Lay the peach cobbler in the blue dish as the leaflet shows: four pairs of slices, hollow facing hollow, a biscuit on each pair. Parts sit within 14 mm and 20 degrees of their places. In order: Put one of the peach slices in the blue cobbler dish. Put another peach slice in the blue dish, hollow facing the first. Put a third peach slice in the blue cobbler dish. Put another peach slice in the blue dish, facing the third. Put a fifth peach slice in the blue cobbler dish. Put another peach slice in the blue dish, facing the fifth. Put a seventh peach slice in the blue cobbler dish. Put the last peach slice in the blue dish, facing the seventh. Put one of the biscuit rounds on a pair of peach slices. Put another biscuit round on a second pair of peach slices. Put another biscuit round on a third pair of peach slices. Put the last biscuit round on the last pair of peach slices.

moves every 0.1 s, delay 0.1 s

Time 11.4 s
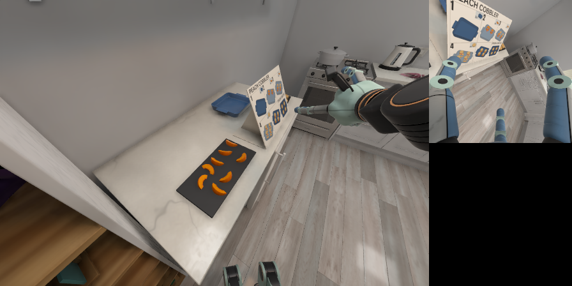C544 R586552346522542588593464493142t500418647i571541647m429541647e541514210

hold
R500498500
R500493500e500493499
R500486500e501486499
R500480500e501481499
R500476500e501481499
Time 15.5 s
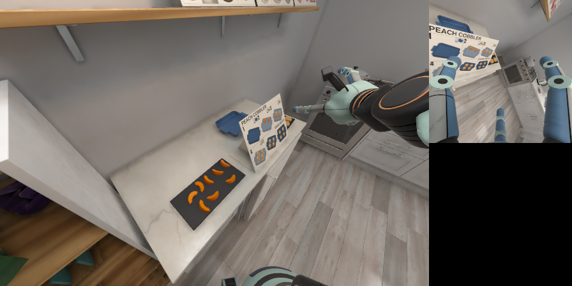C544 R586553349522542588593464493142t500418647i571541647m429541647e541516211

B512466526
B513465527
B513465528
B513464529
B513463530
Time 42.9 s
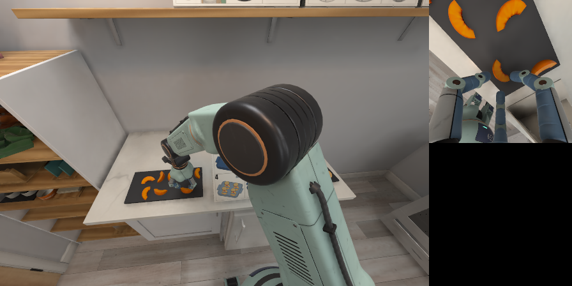C544 R471650338498600502587500549040t500472647i525514646m476514647e520531288

hold
R500501500499500500500
hold
hold
R501504499
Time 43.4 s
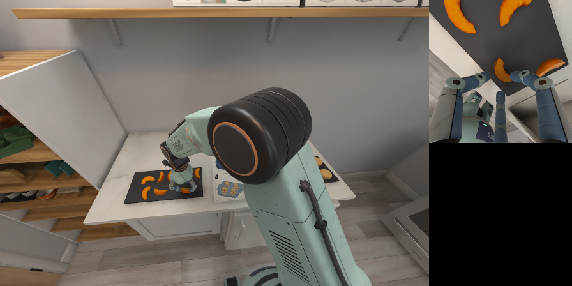C544 R472652336500600500587500550040t500472647i525514646m476514647e519532289

R501508498500501500500
R500514498
R500518498500501500500
R500516499
R500509499
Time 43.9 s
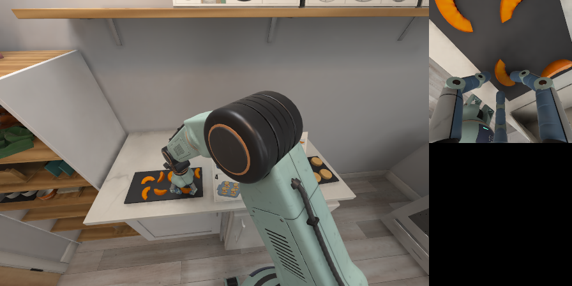C544 R472658335500600500587500548040t500472647i525514646m476514647e517535291

R501505500
R501502500
hold
Rt500505500i496498500m505497500
hold
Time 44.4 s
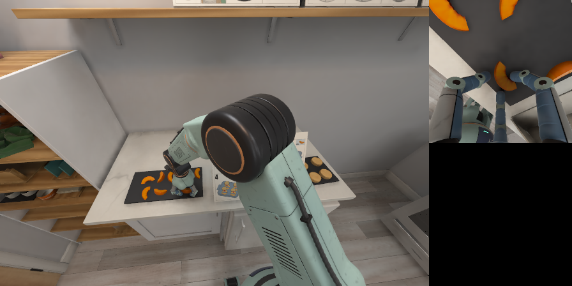C544 R472660335500600500588500548040t500472647i524514646m476514647e516536292

Rt500505500i496498500
Rt500505500i496498500m505497500
Rt500504500i496498500
Rt500502499i498499499m502499499
Rt500503499i497498499m503498499
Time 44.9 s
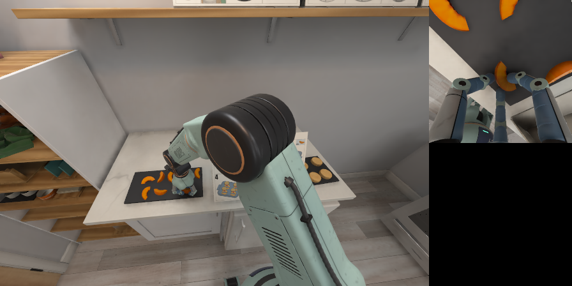C544 R472660335500600500588500548025t500480647i518511647m483510647e516536292

Rm503498499
hold
hold
hold
R499500503500506500500
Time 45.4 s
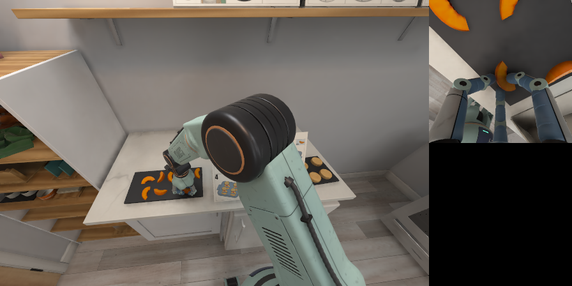C544 R472660335500600500588500548022t500482646i518510646m484509646e516536292

R498500507500510500500
R497500513
R497500518500499500500
R496500524500495500500
R495500528500494500500
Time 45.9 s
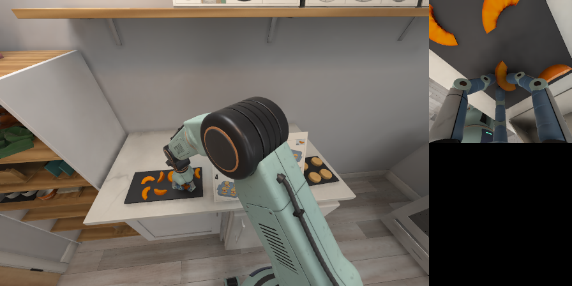C544 R471660342500600499591500542021t500482646i518510646m485508646e515538294

R495500531500493500500
R495500531501493500500
R494500530501494500500
R494500530500494500500
R495500526500494500500i498499499
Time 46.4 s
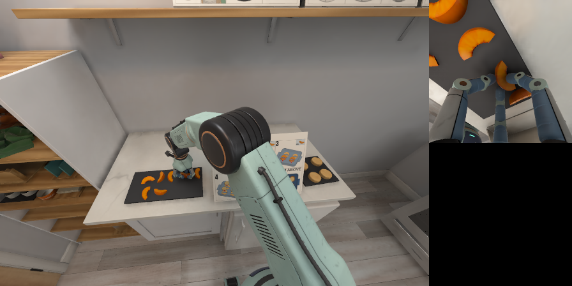C544 R468660359501600500585500553021t500482646i517510646m485508646e513547302

R497500521501496501500
R498500514501497501500
R499501507
R499500503
R499500502
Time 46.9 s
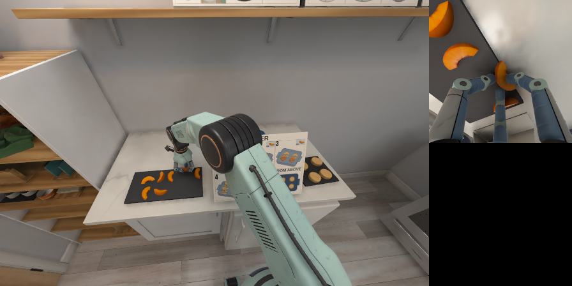C544 R466660367500600500581500558020t500482646i517510646m485508646e512553307

hold
hold
hold
Ri499499500
R500501501498500500500t500497500i502501500m497502500
R500501503491501499500t500493501i505503501m493504501
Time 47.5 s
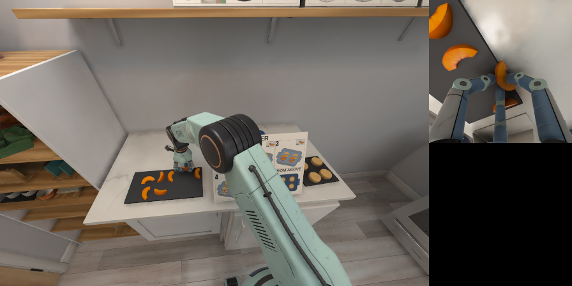C544 R466660367500600500581500558020t500482646i517510646m485508646e512554307

R499502506483503498500t500492501i506503501m493505501
R498504506479503498500
R499505504480503499500t500505500i496498500m505498500
R500503502487502500500t500506500i496497500m505497500
R501501500t500506500i496497500m505497500
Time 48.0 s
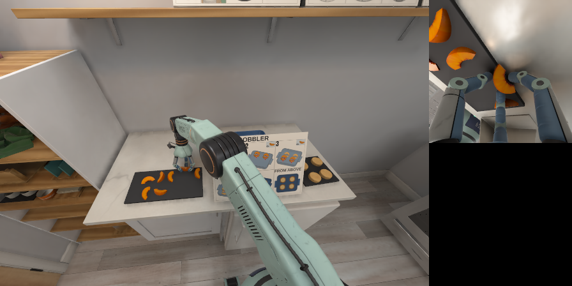C544 R466661368502595470584515552030t500477647i520512647m480511647e510573317

R500501499499500500500t500504500i496497500m504498500
Rt500504498i496498498m504498498
Rt500504498i495497498m504497498
Rm505497498
R500498500t500504499
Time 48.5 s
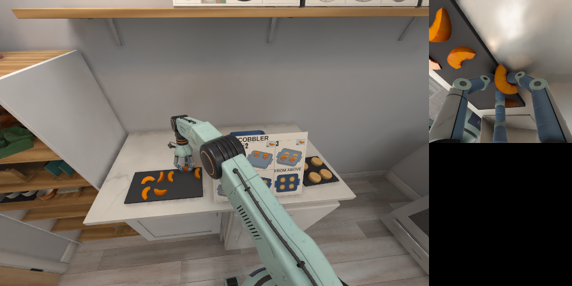C544 R466661368502595468584516552024t500481647i519511647m483509647e510577318

R500495500
R500491499
R500489497
R501488495
R501489493
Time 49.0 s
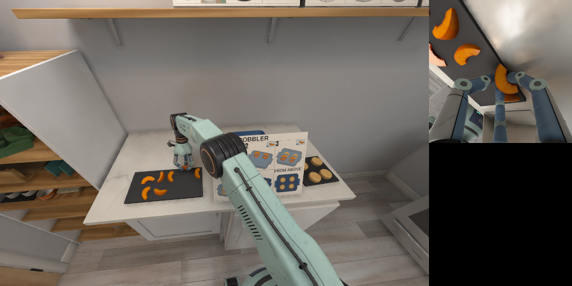C544 R466658368502595468584516552023t500482647i519511647m484508647e510575318

R501491493
R500493494
hold
R500499500
hold
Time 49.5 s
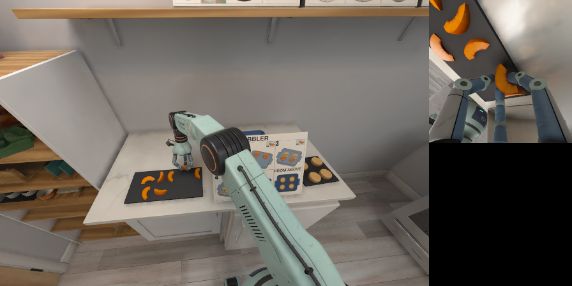C544 R466654365502595468584516552023t500482647i519511647m484508647e511569315

hold
R501495503502500501500
R502491508505501503500
R504486516511502506500
R507484522516503508500
R512480527521504509500
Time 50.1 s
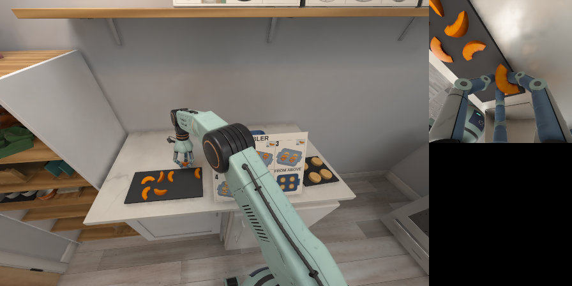C544 R467650369497597476584516552023t500482647i519511647m484508647e514563314

R516477532524504510500
R520475533526503510500
R523476533527503510500
R526477533526503508500
R529478536526504506500
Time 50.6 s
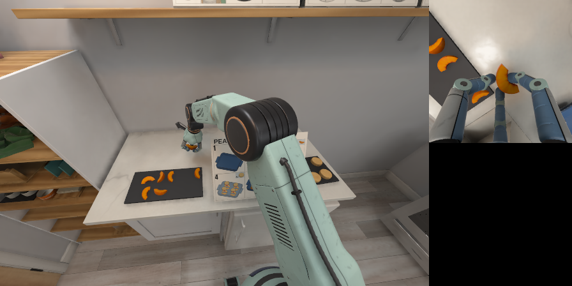C544 R475639387478596520585509552023t500482647i519511647m484508647e526542305

R532481538525503504500
R536485539524503502500
R542490540521503499500
R546495539516502496500
R553502533509501494500
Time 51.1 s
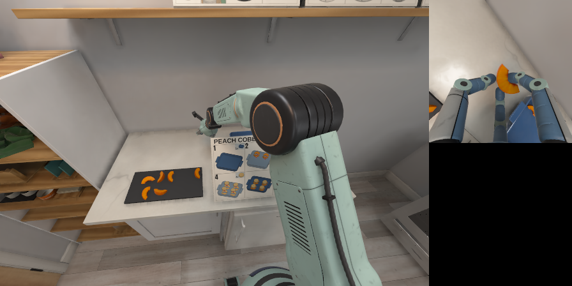C544 R493629409475576560588492548022t500482647i519511647m484508647e536535302

R558507526503501491500
R558512519495501490500
R555517513487500489500
R550520509482499490500
R544522507479499491500
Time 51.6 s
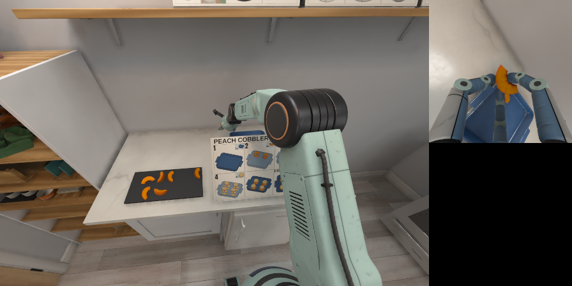C544 R523633422487580558585479548022t500482647i519511647m484508647e545541310

R538523504477499492500
R533523500477499494500
R529523496479499496500
R522521494484499497500
R513517495490499498500
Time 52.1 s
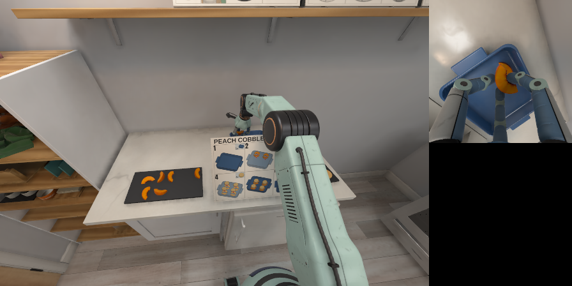C544 R544646422497598521582490557022t500482647i519511647m484508647e551561325

R505512497495500499500
R502507498498500499500
R501504499499500499500
R500502500
hold
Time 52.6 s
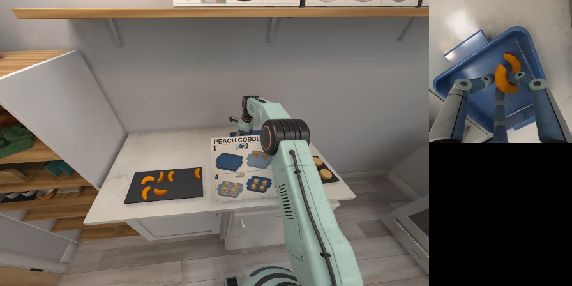C544 R548652420499599511581494558022t500482647i519511647m484508647e552569329

hold
hold
R500502500
R500505500
R501510500
R502514500
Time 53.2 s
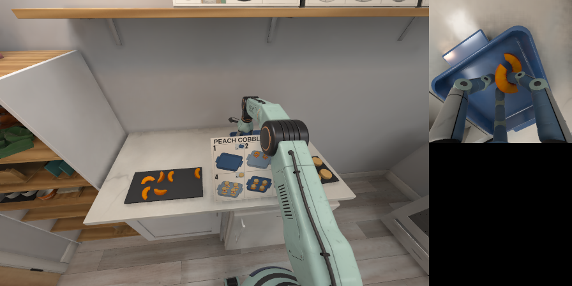C544 R548653420500599511581494558022t500482647i519511647m484508647e552570329

R501516500500500501500
R500516500
R501512500
R501507500
R500503500t500500499i497498498m501500499
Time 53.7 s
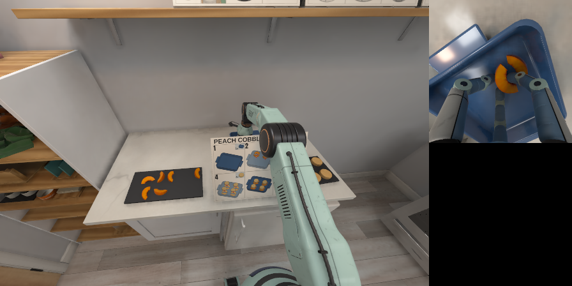C544 R548661420499599511581495558022t500482647i519511647m484508647e553573330

Rt500496500i500500499m497503500
Rt500493500i503502499m494504500
Rt500494500m494504500
Rt500495500m496503500
Rt500497500
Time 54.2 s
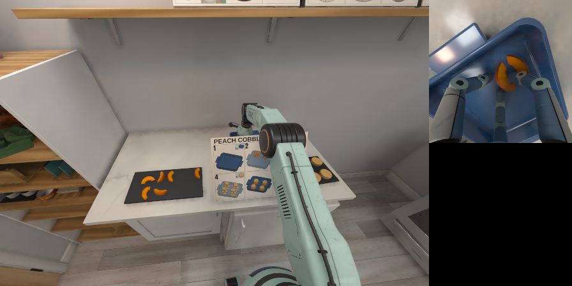C544 R548662420499599511581495558032t500476646i521512646m480511646e553573330

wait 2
Rt500501499i498499499m502499499
Rt500502499
R500499500t500502500
R499493500t500500501i501501501m499501501
R496486501502499500500i500500501m500500501
R490477503506499500500t500498500i501500500m499500500
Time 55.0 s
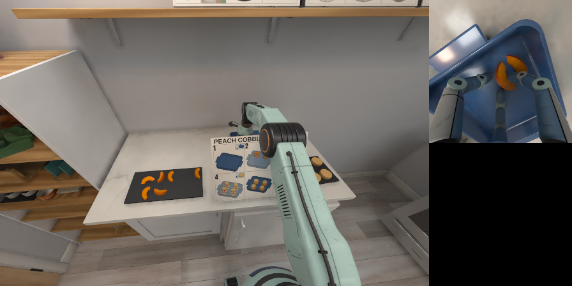C544 R548660420499599511581494558033t500475646i521512646m479512646e553573330

R483470504511498501500t500498500i502501500m498501500
R474467503516497502500t500498500i503502500m497502500
R466467500520496502500
R461468495521496503500t500499500
R458470491520495504500
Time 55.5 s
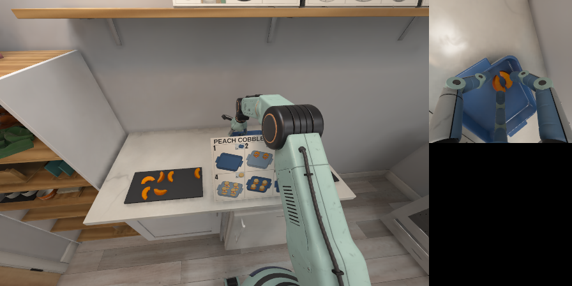C544 R535643422495592538578480559039t500472646i524514646m476514646e548553320

R452470488519494504500m499500500
R449473486516493504500
R446476484513492505500
R444479483510492505500
R443484480506492504500
